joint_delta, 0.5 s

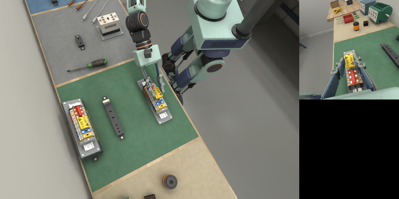R joints 37 81 68 126 -53 25 126, 299 334 116, -27 72 -64, 93 36 0, 32. Torso joints 413. Base. Camera 422 662 803, -12 -38 -92, -99 9 9

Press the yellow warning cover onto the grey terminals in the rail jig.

R492506484497495490494488 B500500500
